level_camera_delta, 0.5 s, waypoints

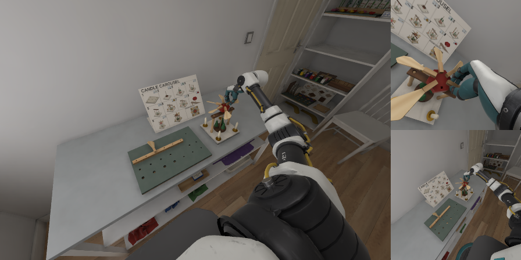R 214 461 681, -3 100 6, -52 -6 85, 7, tips 15 36 124, 24 57 125, 6 59 125, -10 42 56, -22 42 51. Base. Head -36 45. Camera 683, 1 72 69, 100 -1 0

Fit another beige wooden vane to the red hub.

R500498500500500500502t500498500i500502500m500502500r500500500l501499501 B500500500
